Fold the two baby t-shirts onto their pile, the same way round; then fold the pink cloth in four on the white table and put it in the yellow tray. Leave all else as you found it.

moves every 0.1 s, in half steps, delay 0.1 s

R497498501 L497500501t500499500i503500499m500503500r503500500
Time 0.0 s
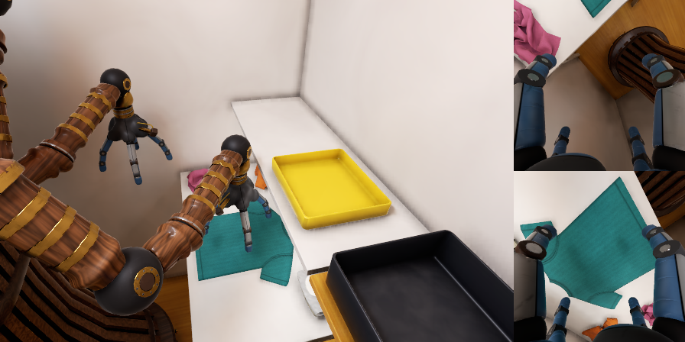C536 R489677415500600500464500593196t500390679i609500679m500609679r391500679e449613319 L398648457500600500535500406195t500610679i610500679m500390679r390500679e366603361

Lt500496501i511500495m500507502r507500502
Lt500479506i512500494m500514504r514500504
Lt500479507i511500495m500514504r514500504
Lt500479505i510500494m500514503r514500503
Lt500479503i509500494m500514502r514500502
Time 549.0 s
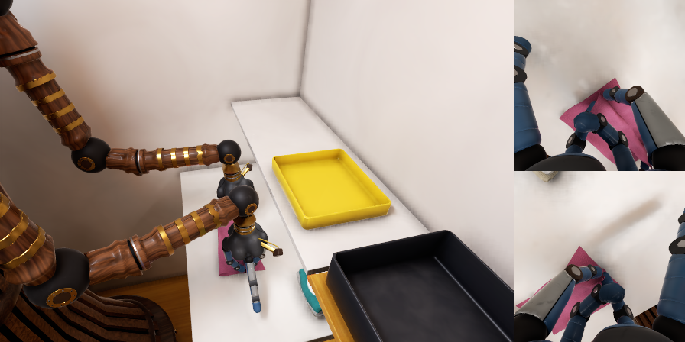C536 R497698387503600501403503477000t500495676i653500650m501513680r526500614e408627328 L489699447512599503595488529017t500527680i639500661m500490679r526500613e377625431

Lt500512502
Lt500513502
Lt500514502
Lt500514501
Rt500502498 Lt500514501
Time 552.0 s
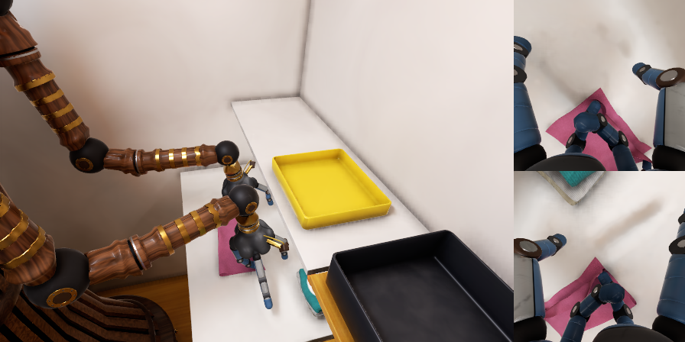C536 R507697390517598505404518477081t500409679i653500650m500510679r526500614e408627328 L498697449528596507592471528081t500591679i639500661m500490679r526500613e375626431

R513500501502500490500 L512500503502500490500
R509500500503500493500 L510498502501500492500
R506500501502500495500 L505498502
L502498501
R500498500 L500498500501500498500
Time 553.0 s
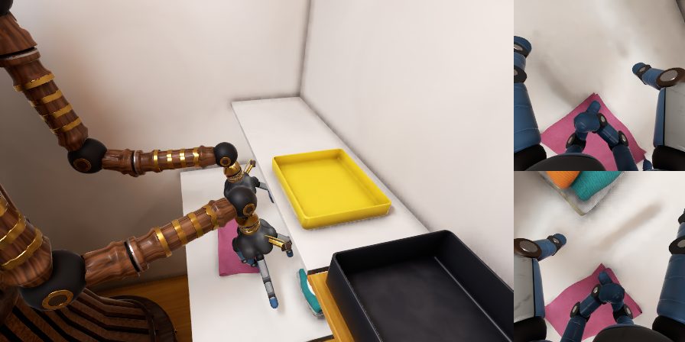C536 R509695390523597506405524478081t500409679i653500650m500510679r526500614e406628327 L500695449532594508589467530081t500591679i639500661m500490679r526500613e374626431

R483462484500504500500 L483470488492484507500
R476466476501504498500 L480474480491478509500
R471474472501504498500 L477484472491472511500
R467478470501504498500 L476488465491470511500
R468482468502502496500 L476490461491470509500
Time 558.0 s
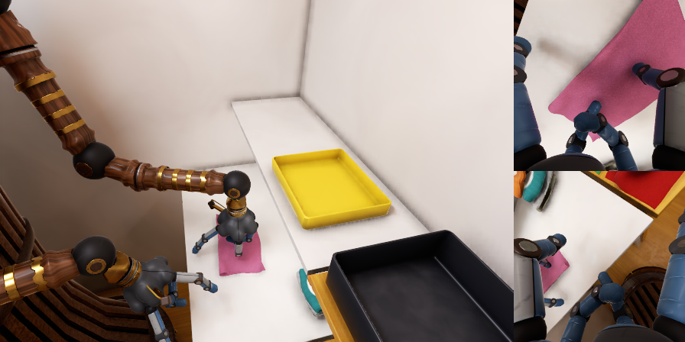C536 R457687351552584514416554492081t500409679i653500650m500510679r526500614e334609286 L489701406500600501487499599080t500591679i639500661m499491678r526500613e386622419

L485502500500516500500
L485502500500518500500
L485502500500520500500
L483502499500522500500
L483502499500522500500
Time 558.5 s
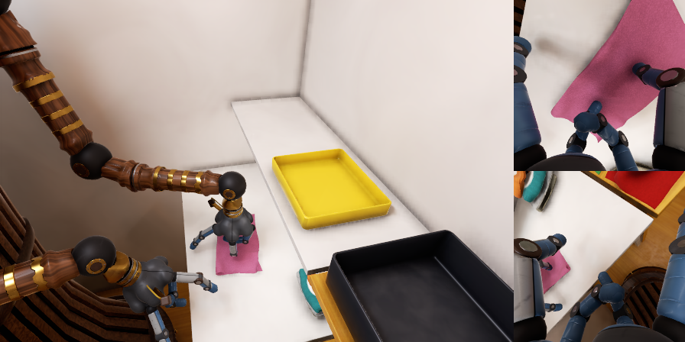C536 R457686352552584514416554492081t500409679i653500650m500510679r526500614e334608286 L486701406501600501504499600078t500591679i639500661m499493677r526500613e382623420

L483502499499520502500
L483502499499520502500
L482502501500520500500
L482502501500520500500
L482502501500522500500
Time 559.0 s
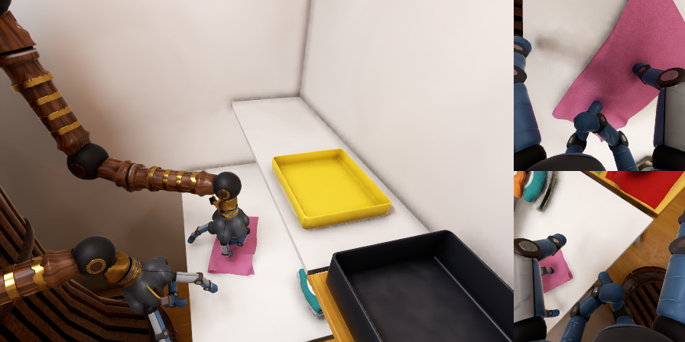C536 R457687352552584514416554492081t500409679i653500650m500510679r526500614e334609286 L482701405501600501523499597078t500591679i639500661m499493677r526500613e379624422

L482502501500522500500
L482502501500520500500
L482502501500520500500
L481502503500520500500
L481502503500520500500
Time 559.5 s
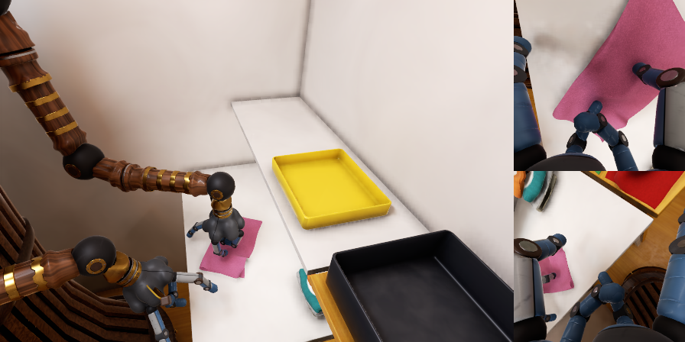C536 R457686352552584514416554492081t500409679i653500650m500510679r526500614e334609286 L478701405501600501540499592078t500591679i639500661m499494677r526500613e375625423

L482502501500522500500
L482502501499522502500
L483502503499520502500
L483500503500520500500
L482502501500520500500
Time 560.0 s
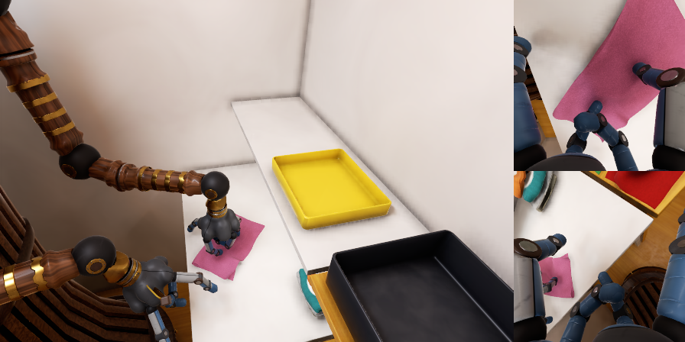C536 R457686352552584514416554492081t500409679i653500650m500510679r526500614e334609286 L474701406501600501558499581078t500591679i639500661m499494677r526500613e371627424

L481502503500520500500
L481500503500522500500
L481502503500522500500
L483502503500520500500
L483502503499520502500
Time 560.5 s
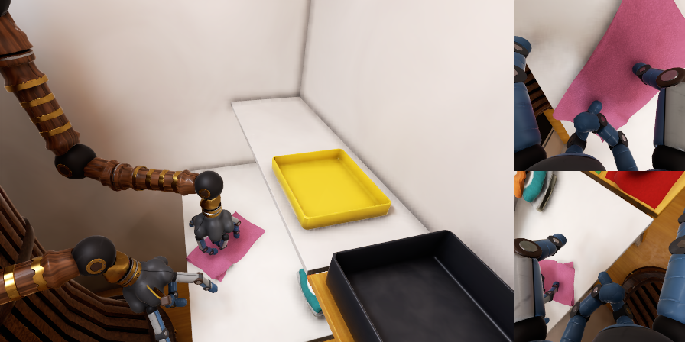C536 R457686352552584514416554492081t500409679i653500650m500510679r526500614e334609286 L470702406502600501573498568078t500591679i639500661m499494677r526500613e367627426

L483500503499520502500
L483500503500520500500
L483502503500520500500
L485502504500520500500
L484502506500520500500
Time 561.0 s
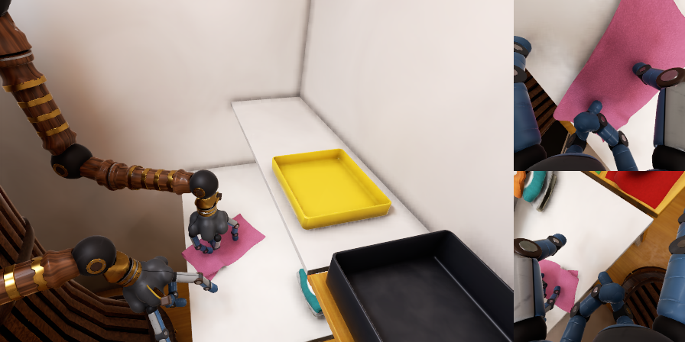C536 R457686352552584514416554492081t500409679i653500650m500510679r526500614e334609286 L466701407501600500585499553078t500591679i639500661m499494677r526500613e363628427

L483502503500522500500
L483502503502522501500
L485502504502520501500
L485502504500520500500
L485502504500518500500
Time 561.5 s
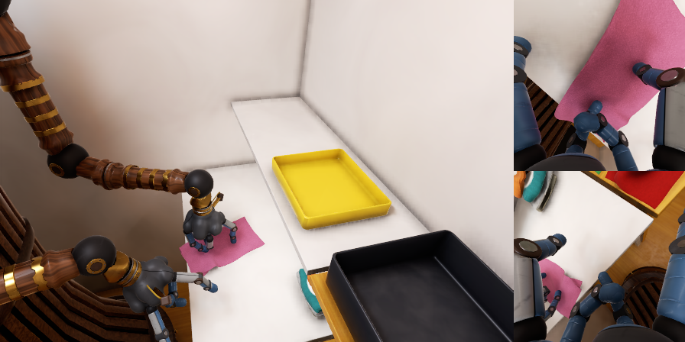C536 R457687352552584514416554492081t500409679i653500650m500510679r526500614e334609286 L463702408501600501593499536078t500591679i639500661m499494677r526500613e360628428

L488500503500514500500
L490500502500510500500
L493502501500508500500
hold
hold
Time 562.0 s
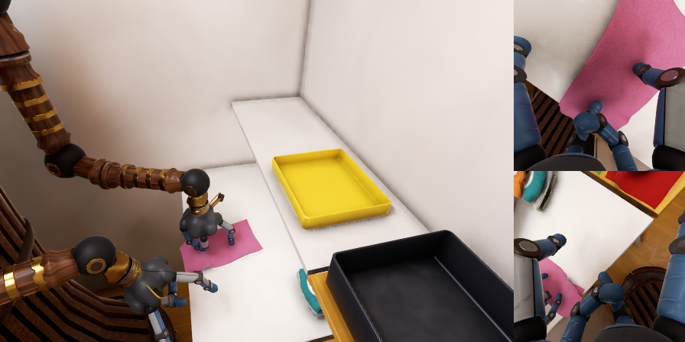C536 R457686352552584514416554492081t500409679i653500650m500510679r526500614e334609286 L461702408502600500597498526077t500591679i639500661m499494677r526500613e358629428

hold
L495500502500502500500
L493500501500506500500
L488502501500508500500
L487502501500510500500
L484502502500512500500
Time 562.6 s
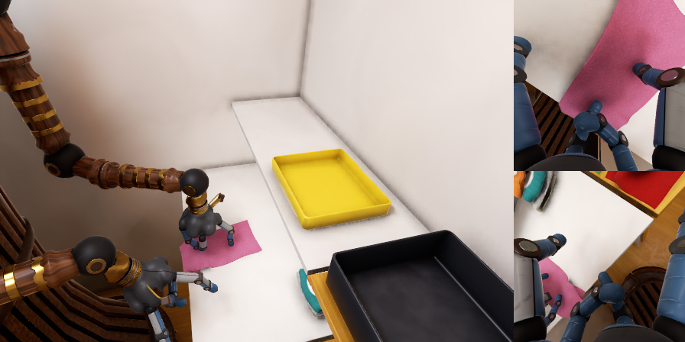C536 R457687352552584514416554492081t500409679i653500650m500510679r526500614e334609286 L460702408502600500598498522077t500591679i639500661m499494677r526500613e357629429

L483502503500514500500
L486502502500512500500
L486502502500510500500
L488502501500508500500
L491502500500506500500
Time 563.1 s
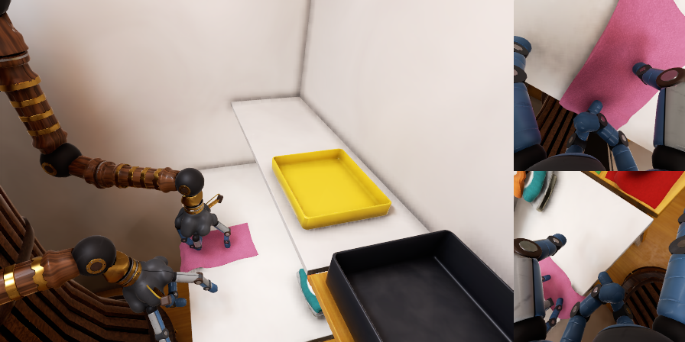C536 R457686352552584514416554492081t500409679i653500650m500510679r526500614e334609286 L456702409502600500599498510077t500591679i639500661m500495676r526500613e353629430

hold
L497502501500502500500
hold
hold
R494500504496500498500 L497492501
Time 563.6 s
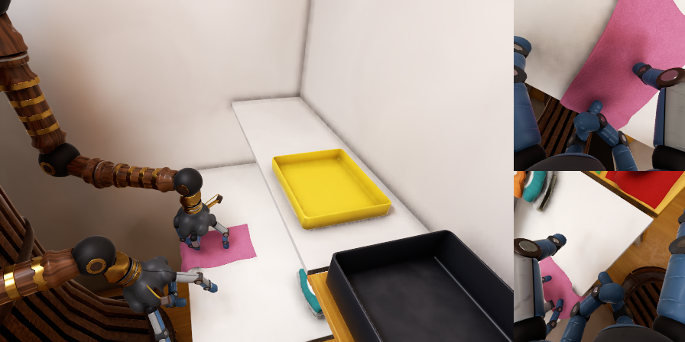C536 R457686352552584514416554492081t500409679i653500650m500510679r526500614e334609286 L456702409502600500600498508077t500591679i639500661m499495676r526500613e353629430

R488502508495500498500 L496482500
R479506512494500495500 L493470501
R476508515494500495500 L488462503499498497500
R472510518498500495500 L475464506498496490500
R474512519502498495500 L464470508496494480500
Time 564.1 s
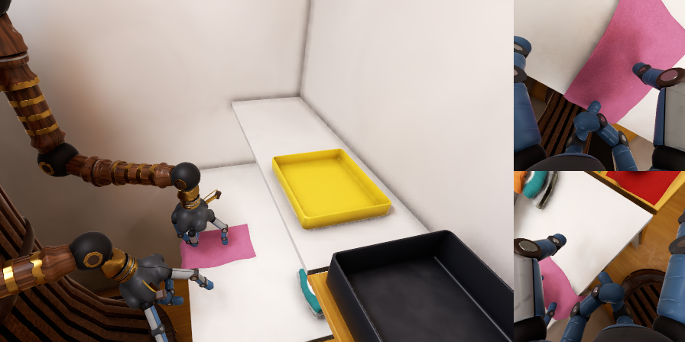C536 R453688354555583510418556489081t500409679i653500650m500510679r526500614e331607288 L454695409504600500600496509081t500591679i639500661m500491679r526500613e348629431

R477510516506498496500 L461478509495492476500e415496534
R483508514505498498500 L464486508495490476500
R485508513505496498500 L466492507495490476500
R487508514507496499500 L466494507495492476500
R487510514507496499500 L464496506495492476500
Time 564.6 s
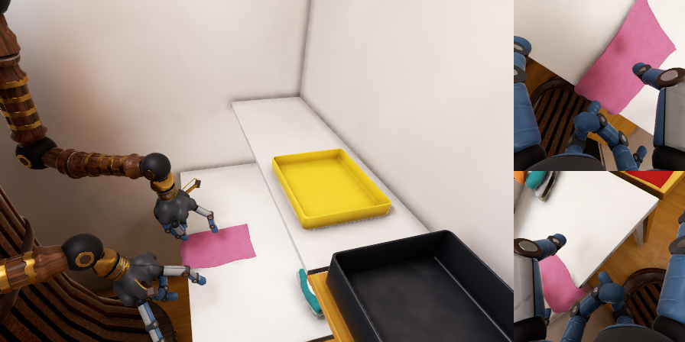C536 R448691359557581515420559490081t500409679i653500650m500510679r526500614e329605287 L445690411525597497595476517081t500591679i639500661m500491679r526500613e325627440

R486512516507496499500e494494499 L463498505496492474500
R481514522507496499500 L460504506496490474500
R476516529507496499500 L459512508496490474500
R473520536508496497500 L457522507495490476500
R474524539510494498500 L457532507495490476500
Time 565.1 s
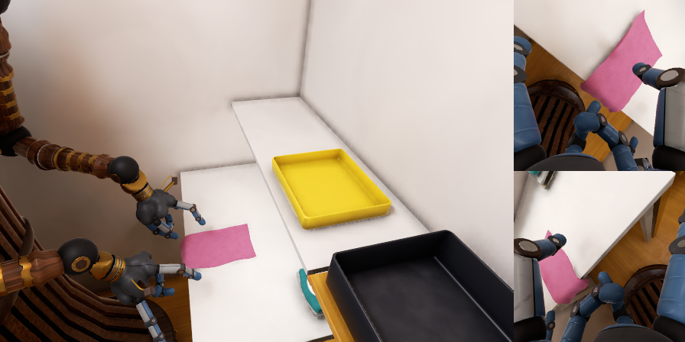C536 R443695365557579523421560491081t500409679i653500650m500510679r526500614e327604288 L436691413547588497586455526081t500591679i639500661m500490679r526500613e302618446

R474528543510494498500 L461540504496490474500
R477532547512494499500e499506517 L465546504498492475500
R481538546512496499500e503510523 L477550503498494479500
R487540544510498498500 L490552502497494481500
R496538538508498497500e517516516 L504546502498496486500
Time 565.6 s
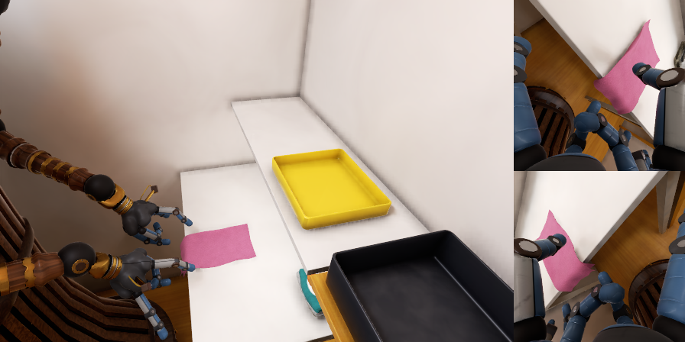C536 R437703378558575532423563493081t500409679i653500650m500510679r526500614e327606293 L428702414564577499572440534081t500591679i639500661m500490679r526500613e289612443

R501532531507500499500e526518505 L506538501498498490500
R504524521507502499500e524516500 L510530502498498495500
R504516515 L507522503499500497500
R501510507 L504510502499500497500
hold
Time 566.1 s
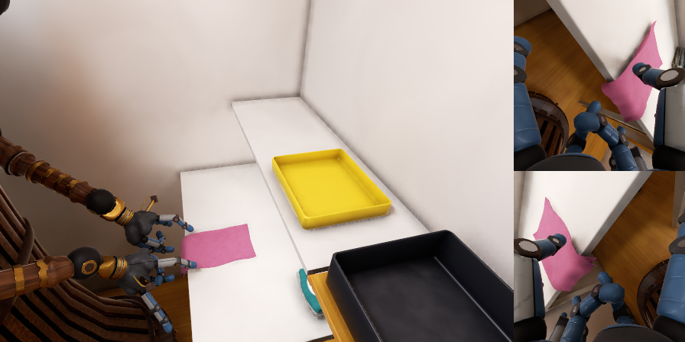C536 R437710385560572536424565497081t500409679i653500650m500510679r526500614e332610295 L430710415569572499568436536081t500591679i639500661m500490679r526500613e291614440

L500500500
hold
hold
hold
L502500501
R502500501 L503500499
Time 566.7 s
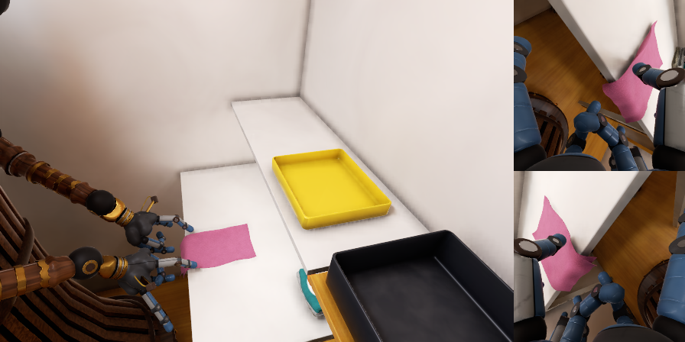C536 R437710385559572536424565497081t500409679i653500650m500510679r526500614e332610295 L430711415570572498567435536081t500591679i639500661m500490679r526500613e291614440

hold
hold
R501500498
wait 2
Re514504484
Re521506477
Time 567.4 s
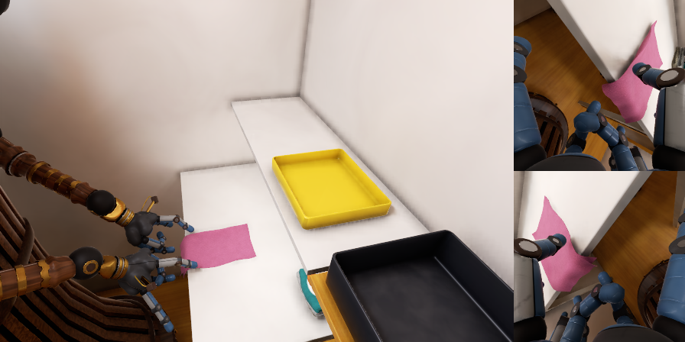C536 R437711385559572536424565497081t500409679i653500650m500510679r526500614e333610293 L430711415570572498567435536081t500591679i639500661m500490679r526500613e291614439

Re521506479
R501502498e517504481 L502500501
R502504501501500498500 L502502501
R503506503 L504504500501498498500
R505506504502502496500 L508508501502498495500
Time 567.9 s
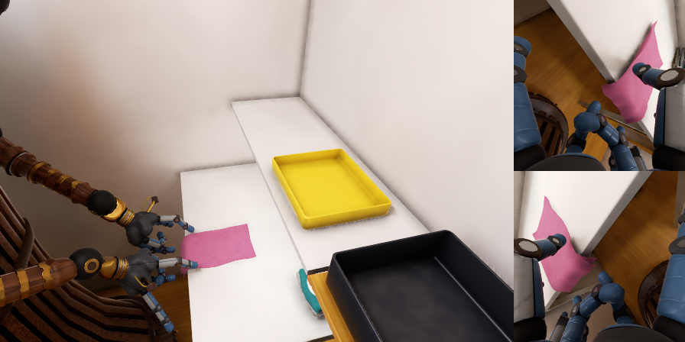C536 R438711385560571536424565497081t500409679i653500650m500510679r526500614e337611290 L430711415570571499567435536081t500591679i639500661m500490679r526500613e291614440

R506508505502502495500 L510508502502500495500
R510508507502502495500 L514506502501500494500
R514508508501500494500 L518506504501498494500
R519504506500500496500 L520506505502498496500
R522504505501502498500 L520504505
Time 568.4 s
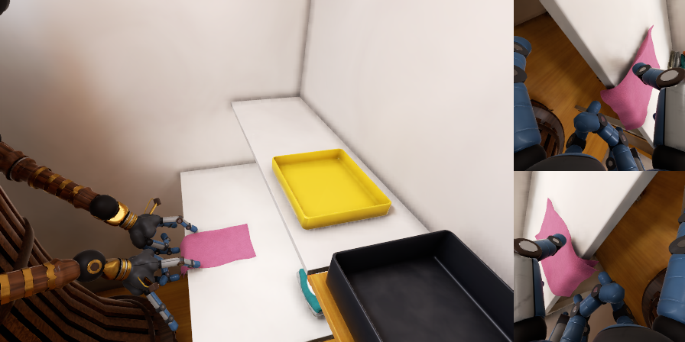C536 R441713387564568536428569499081t500409679i653500650m500510679r526500614e336612296 L435713416574567501563431536081t500591679i639500661m500490679r526500613e294616434

R522500505 L520502505
R520500505 L522500505
R520498505 L522498505
R520496505 L518496504
R512490503 L512490503
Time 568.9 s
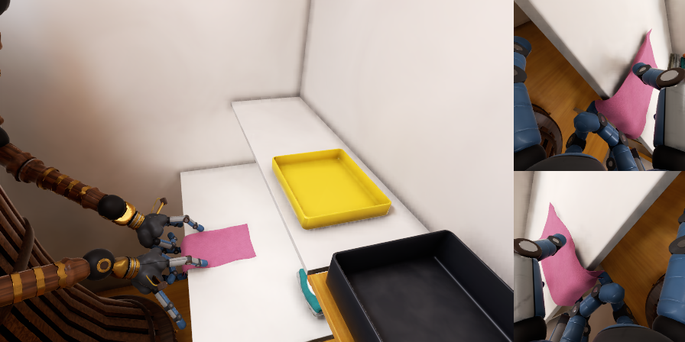C536 R447713389564568536428569500081t500409679i653500650m500510679r526500614e339614297 L440713417574568501563431536081t500591679i639500661m500490679r526500613e298617436

R502482501499498502500 L504484502499500502500e498500504
R495480498498498504500 L493484497498500504500
R489482495500498504500 L486484496498502504500
R489482495500500504500 L486482496
R490482498498500504500 L488482497500500504500
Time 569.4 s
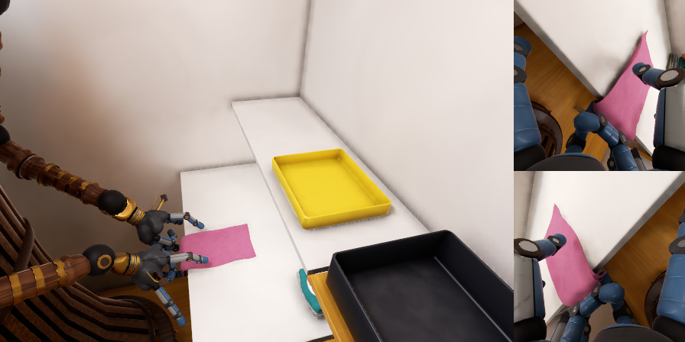C536 R446708388562570536426567499081t500409679i653500650m500510679r526500614e341614292 L438709417572569500565433536082t500591679i639500661m500490679r526500613e296617439

R494482499 L495480498500500504500
R498482499499498502500 L498480499
R500482500498498504500 L498482499499502502500
R500486500 L501484498
R503490499 L502488501499500502500
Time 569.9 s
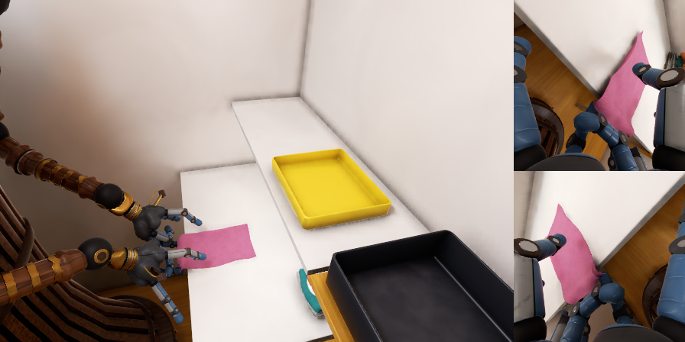C536 R445704388560572536424565497081t500409679i653500650m500510679r526500614e342614288 L438704417570571499567435536082t500591679i639500661m500490679r526500613e295616442

R501492498 L500492500
hold
R500498500
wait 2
Rt500520500
Rt500523501
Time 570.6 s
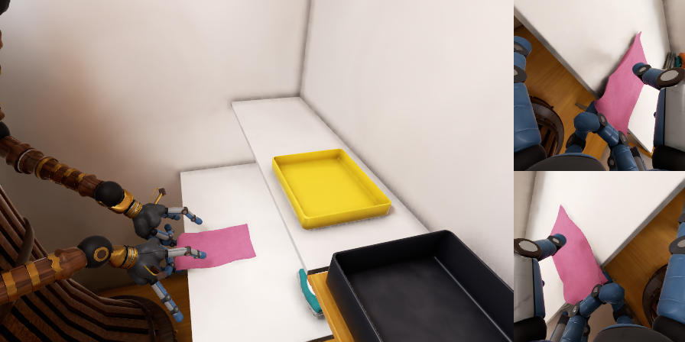C536 R445703388560572536424565497080t500410679i653500650m500510679r526500614e342614288 L438703417570572499567435536082t500591679i639500661m500490679r526500613e295615442

Rt500507504
Rt500508504
Rt500508503
Rt500508503
Rt500508503
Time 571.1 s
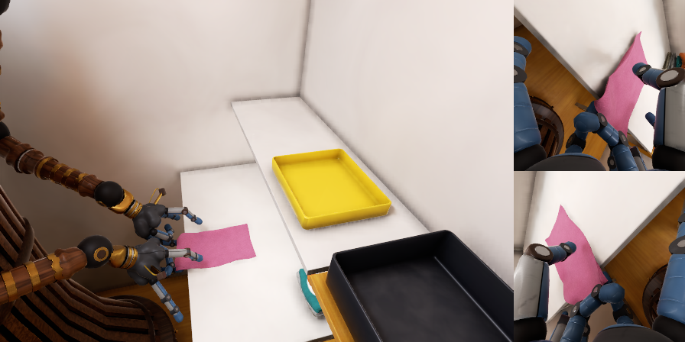C536 R445703388560572536424565497057t500434684i653500650m500510679r526500614e342614288 L438703417570572499567435536082t500591679i639500661m500490679r526500613e295615442

Rt500508503
Rt500509502
Rt500512501
Rt500514500
Rt500515499
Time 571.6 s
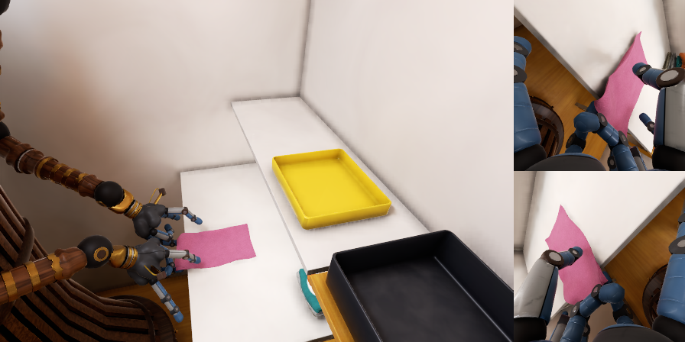C536 R445703388560572536424565497045t500445687i653500650m500510679r526500614e342614288 L438703417570572499567435536082t500591679i639500661m500490679r526500613e295615442

Rt500516498 Lt500483500
Rt500516497 Lt500476501
Rt500516496 Lt500493505
Rt500515496 Lt500492504
Rt500514496 Lt500492504
